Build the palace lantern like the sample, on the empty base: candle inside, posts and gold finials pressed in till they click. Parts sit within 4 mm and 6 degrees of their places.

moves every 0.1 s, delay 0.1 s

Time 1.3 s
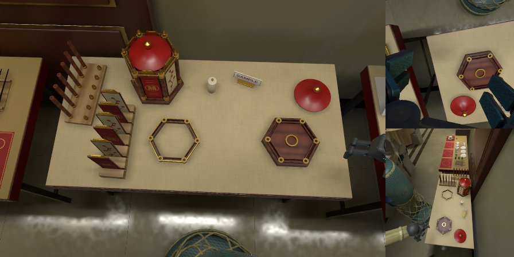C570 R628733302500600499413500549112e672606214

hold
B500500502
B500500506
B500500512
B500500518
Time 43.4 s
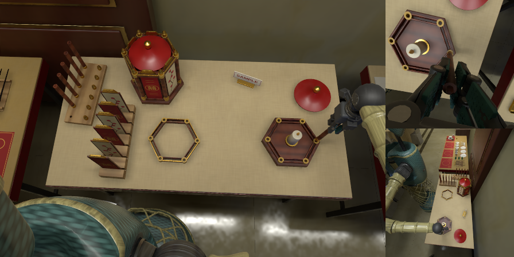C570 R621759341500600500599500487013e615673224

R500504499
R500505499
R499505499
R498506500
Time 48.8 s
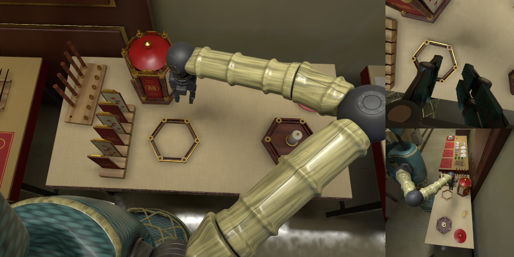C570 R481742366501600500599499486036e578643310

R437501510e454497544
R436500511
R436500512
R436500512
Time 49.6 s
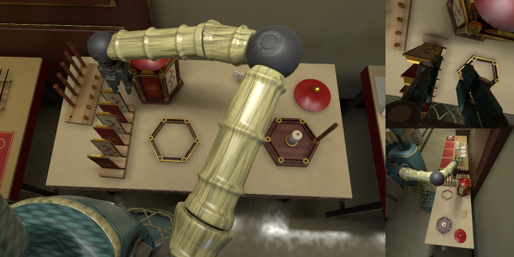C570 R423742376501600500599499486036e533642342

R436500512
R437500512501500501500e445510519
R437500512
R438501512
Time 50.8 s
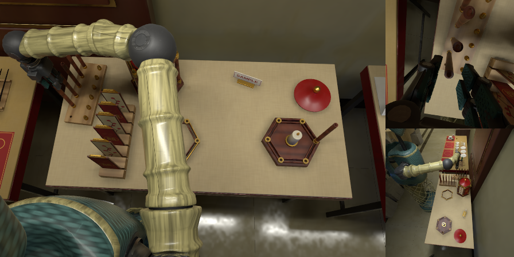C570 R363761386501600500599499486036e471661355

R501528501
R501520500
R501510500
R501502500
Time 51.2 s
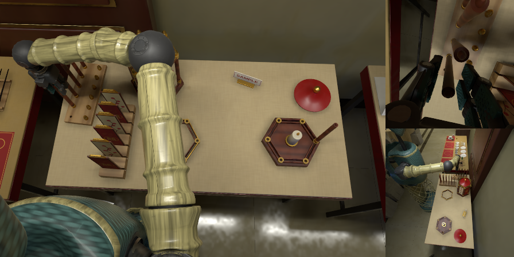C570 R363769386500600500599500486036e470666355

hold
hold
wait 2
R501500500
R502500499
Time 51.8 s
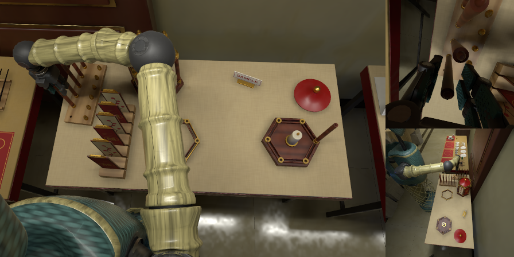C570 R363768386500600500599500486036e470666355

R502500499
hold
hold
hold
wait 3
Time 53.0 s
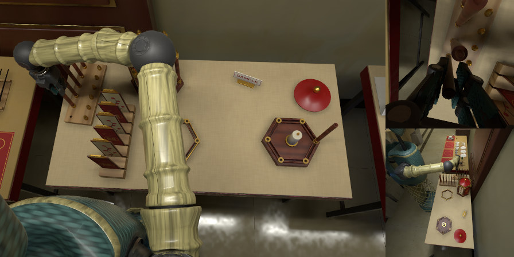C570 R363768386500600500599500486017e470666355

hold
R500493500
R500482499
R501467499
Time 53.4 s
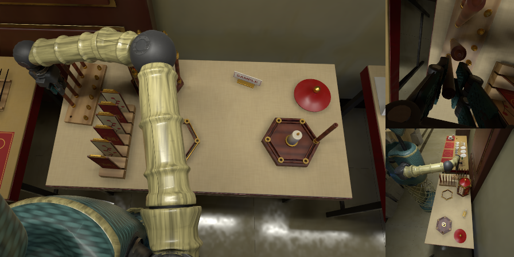C570 R363765386500600500599500486016e471664355

R504454500
R511446501
R521446501
R536457502
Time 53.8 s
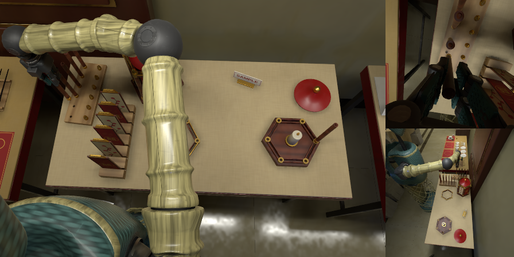C570 R370741386500600501599500487016e479651354

R551476502
R561492503
R564499504
R563500503e557497491
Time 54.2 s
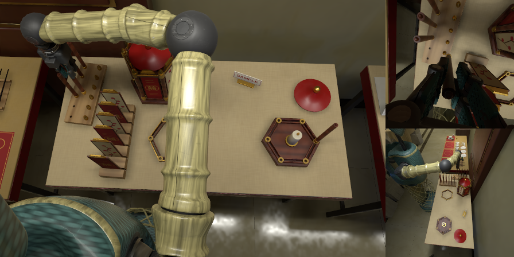C570 R395737388500600501599501487016e501644351

R563501500e557500489
R564502497
R564501495
R563500493
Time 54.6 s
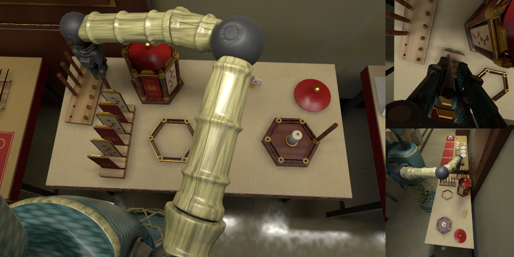C570 R419737387500600501599501486016e526643345

R562500490
R561500488
R562500486e553501471
R562500485
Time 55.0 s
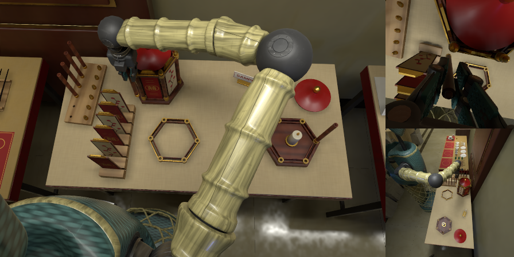C570 R450737381500600501599501487016e550642333

R561500484
R560500482
R560500481e547504460
R560500481e546506457
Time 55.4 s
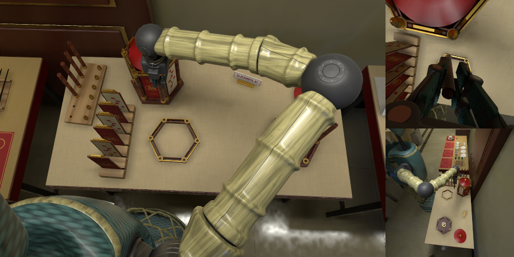C570 R472737375500600501599501486016e572642317

R560500480e543506455
R559500480e540505453
R559499479e538506450
R558500478e536510448
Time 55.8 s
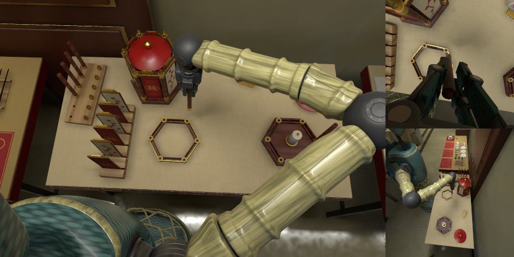C570 R498737366499600501599501487016e590645296

R559500478e534513446
R559500478e531515445
R559500477
R558500476
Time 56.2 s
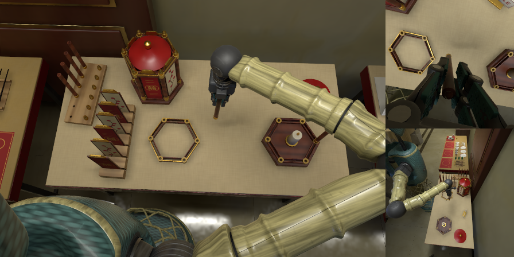C570 R527738355499600501599501487016e605652271

R557499476
R558499476
R558500476
R559500476
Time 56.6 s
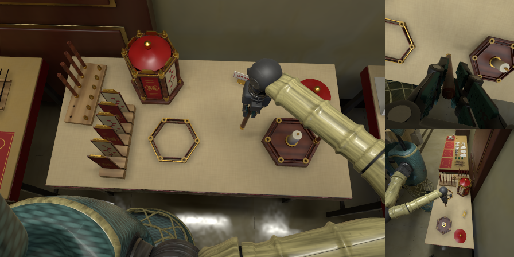C570 R552737344499600501599501487016e613660245

R558499476
R558499475
R558500475
R558502476
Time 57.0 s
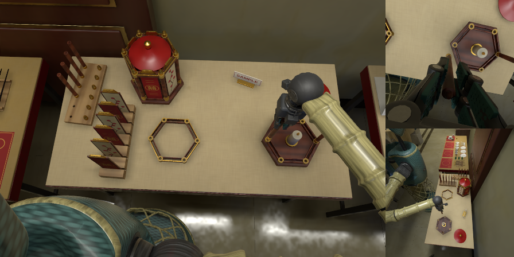C570 R574737335499600501599501487016e615671222

R559506476499500498500
R557512477
R554520478
R546529481
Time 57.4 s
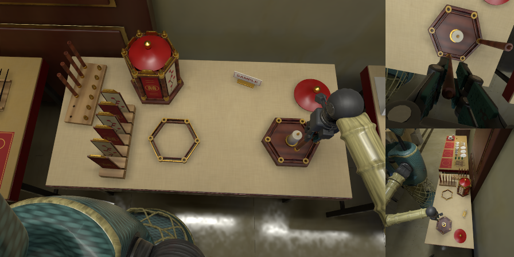C570 R598743325499600500599501487016e614681206

R534538485
R520537492
R509530497
R501518500
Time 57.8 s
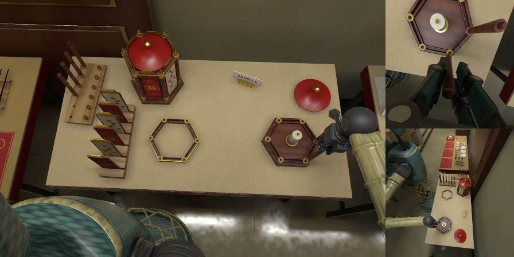C570 R609759320500600500599500487016e613684202

hold
hold
hold
hold
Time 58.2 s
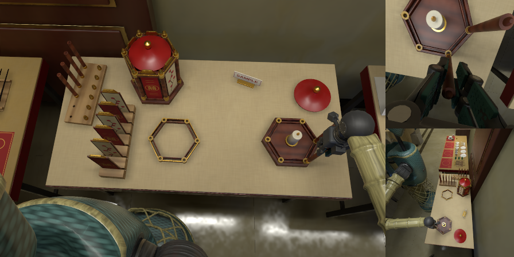C570 R609760320500600500599500487016e613684202

hold
hold
R497499501
R496499501
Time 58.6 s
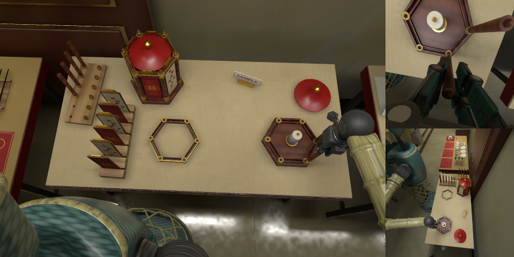C570 R609760321500600500599500487016e613684202

R497500501
hold
hold
hold
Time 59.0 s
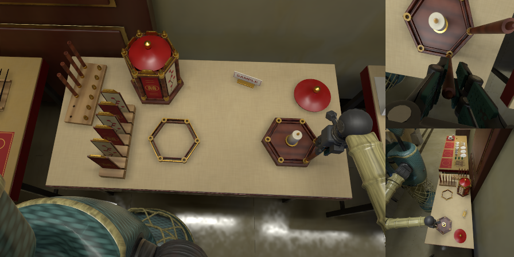C570 R608759321500600500599500487016e613684202

hold
hold
hold
hold
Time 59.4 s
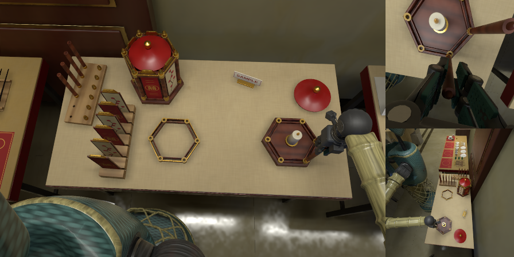C570 R608760321500600500599500487016e613684202

hold
hold
hold
hold
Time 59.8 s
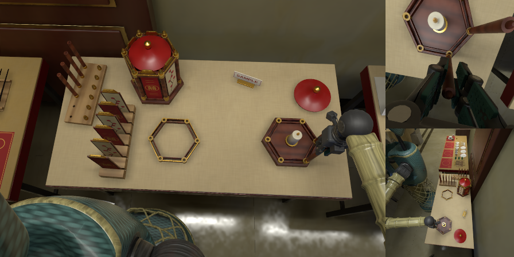C570 R608760321500600500599500487016e613684202

hold
hold
hold
hold
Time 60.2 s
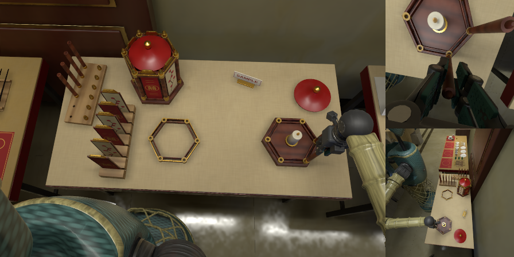C570 R608760321500600500599500487016e613684202

hold
hold
hold
hold
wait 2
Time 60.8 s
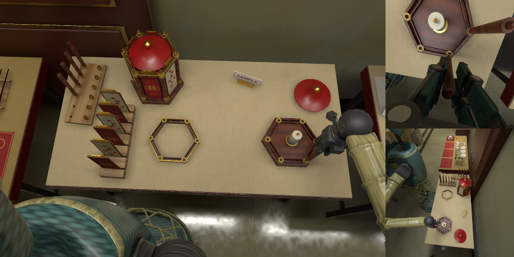C570 R608760321500600500599500487016e613684202

hold
hold
hold
hold
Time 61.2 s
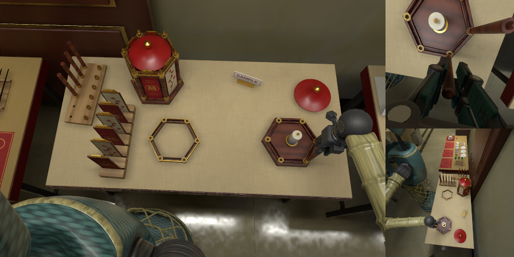C570 R608760321500600500599500487016e613684202

hold
hold
hold
hold
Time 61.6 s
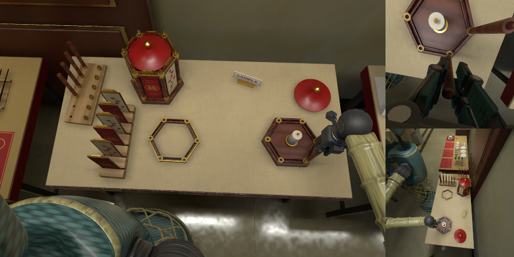C570 R608760321500600500599500487016e613684202

hold
hold
hold
hold
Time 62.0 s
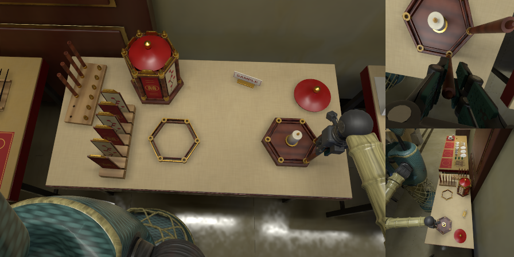C570 R608760321500600500599500487016e613684202

hold
hold
hold
hold
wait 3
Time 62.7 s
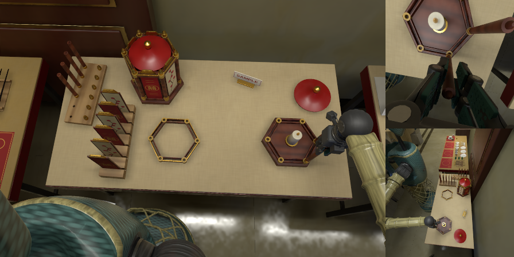C570 R608760321500600500599500487016e613684202

hold
hold
hold
hold
hold
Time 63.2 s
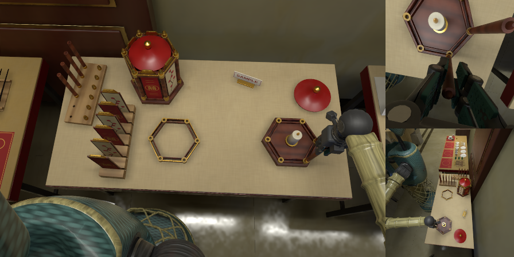C570 R608760321500600500599500487016e613684202

hold
hold
hold
hold
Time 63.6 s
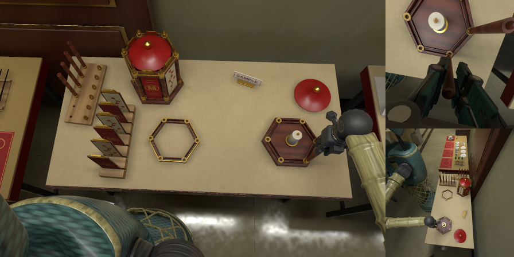C570 R608760321500600500599500487016e613684202

hold
hold
hold
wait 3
R498500498
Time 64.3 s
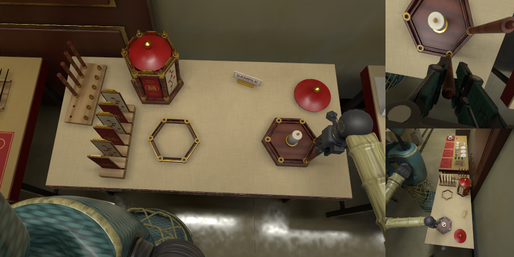C570 R608760321500600500599500487016e613684202

R498502496
R499503497
R499503498
R499504500
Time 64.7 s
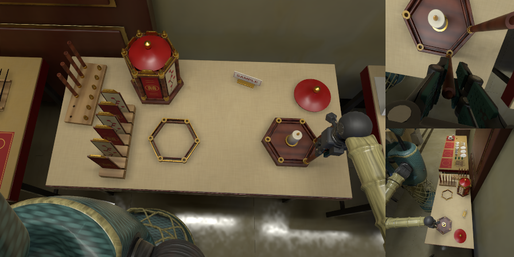C570 R608761320500600500599500487016e613685201

R499505500
R499506500
R500508499
R500510499
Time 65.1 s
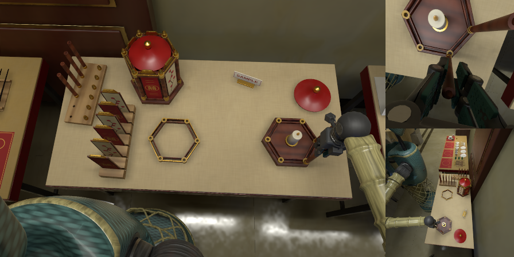C570 R608762320501600500599499487016e613684202

R501512499
R501515499
R500515498
R500514498
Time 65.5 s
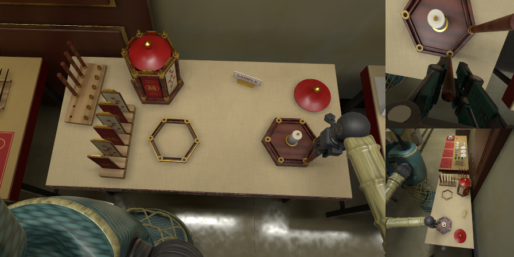C570 R608763320500600500599500487017e613684202

R501514499
R501514499
R500513499
hold
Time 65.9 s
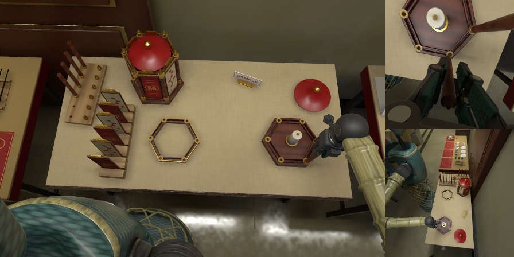C570 R608765320500600500599500487017e613684202

hold
hold
R501503499
R501499499
R500498499
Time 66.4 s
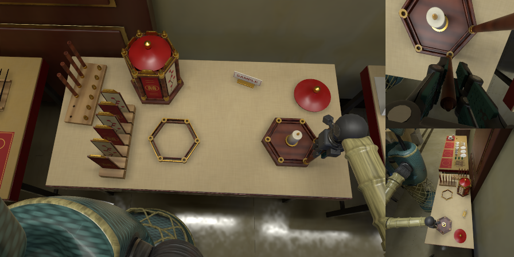C570 R608766320500600500599500487016e613685202

hold
hold
hold
hold
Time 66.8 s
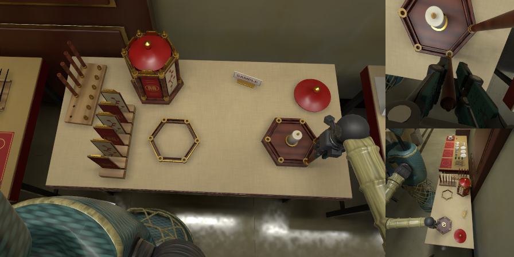C570 R608765319500600500599500487016e613684202

R498501500
R498503500
R498504500
R498507500
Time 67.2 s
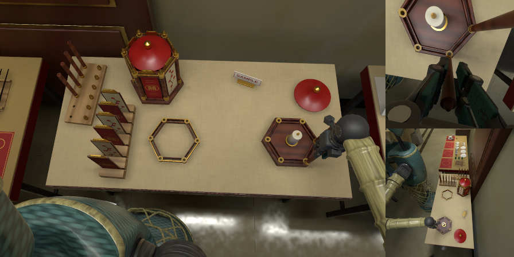C570 R608766320501600500599499487016e613684202

R498509500
R500511499
R502513498
R503515498
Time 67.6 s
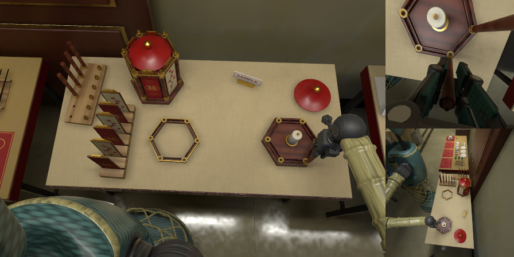C570 R607766320502600500599498487016e613684203

hold
R501511499
hold
hold
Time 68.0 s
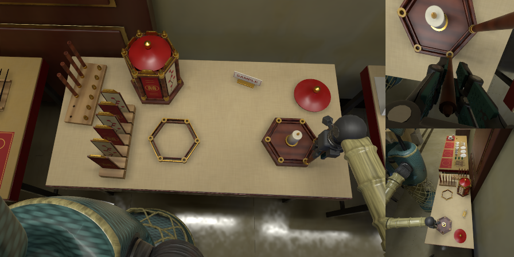C570 R608767320501600500599499487017e613684203

R500504499
R500500499
hold
hold
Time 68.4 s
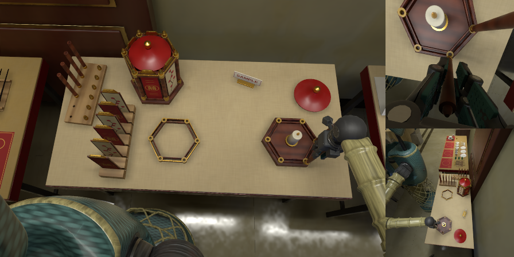C570 R608767319500600500599500487016e613685202

hold
hold
R499498502
R499497504
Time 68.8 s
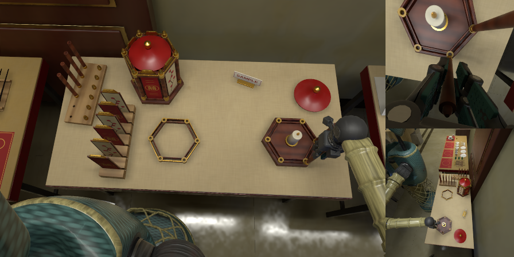C570 R608767319500600500599500487016e613684202

R499497505
R499499506
hold
hold
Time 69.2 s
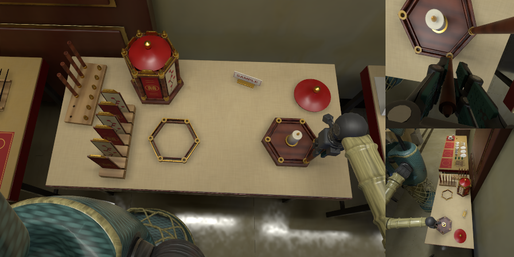C570 R608767322500600500599500487016e614683205

hold
hold
hold
R500499500
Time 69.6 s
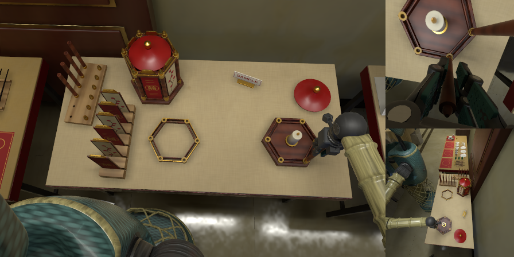C570 R608767322500600500599500487016e613683204

R501500500
R501500499
hold
hold
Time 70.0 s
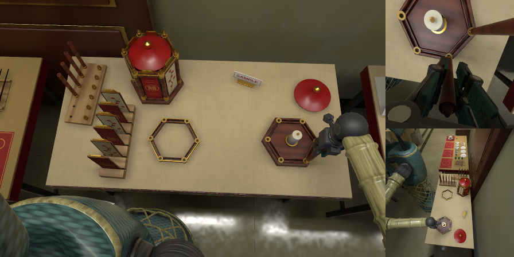C570 R609767321500600500599500487016e613683204

hold
R498500501
R497501502
R497503502
R498504501
